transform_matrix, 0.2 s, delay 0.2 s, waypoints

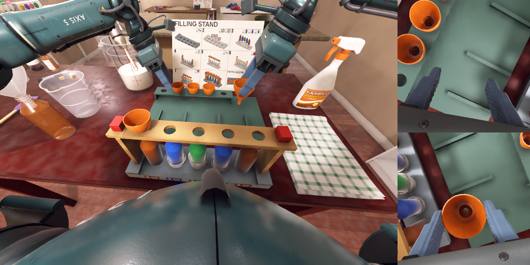R 445 -88 207, 7 33 -94, 99 -15 2, 55. L 536 152 155, 7 -35 -93, -97 -24 1, 63. Base. Head 5 50. Camera 106 7 395, 64 6 -76, 9 -100 0
right matrix: 0.134 0.989 0.068 0.445 0.931 -0.149 0.334 -0.088 0.341 0.018 -0.940 0.207; gripper: 0.055
left matrix: 0.231 -0.970 0.073 0.536 -0.906 -0.242 -0.348 0.152 0.355 0.014 -0.935 0.155; gripper: 0.063
base: 0.000 0.000 0.000
head: 0.087 0.868

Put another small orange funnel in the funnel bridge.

right matrix: 0.043 0.999 0.024 0.345 0.940 -0.049 0.338 -0.102 0.338 0.008 -0.941 0.237; gripper: 0.052
left matrix: 0.275 -0.956 0.100 0.628 -0.893 -0.292 -0.342 0.149 0.356 0.005 -0.934 0.114
head: 0.087 0.853
